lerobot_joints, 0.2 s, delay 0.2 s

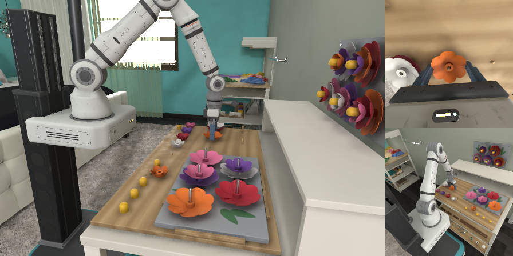R joints -19 38 113 -2 26 22, 578 158 795, 0 0 -100, -3 -100 0, 80. Torso joints 488. Base. Camera 647 -823 1148, -16 94 -32, 99 17 1
{"j1.pos": -18.7, "j2.pos": 38.4, "j3.pos": 112.7, "j4.pos": -1.8, "j5.pos": 26.2, "j6.pos": 21.9, "grip.pos": 73, "t1.pos": 488.0, "forward.pos": 0.0, "left.pos": 0.0, "turn_left.pos": 0.0}

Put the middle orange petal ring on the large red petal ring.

{"j1.pos": -18.9, "j2.pos": 36.1, "j3.pos": 113.0, "j4.pos": -1.6, "j5.pos": 28.1, "j6.pos": 21.7, "grip.pos": 68, "t1.pos": 488.1, "forward.pos": 0.0, "left.pos": 0.0, "turn_left.pos": 0.0}
